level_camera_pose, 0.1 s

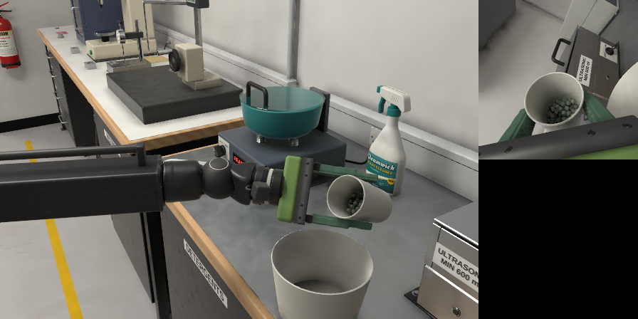R 209 386 615, 97 7 -22, -18 80 -57, 69. Camera 583, -1 44 90, 100 1 0
R552597404597507478482580443069

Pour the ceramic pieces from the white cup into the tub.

R552596404598506479484586451059
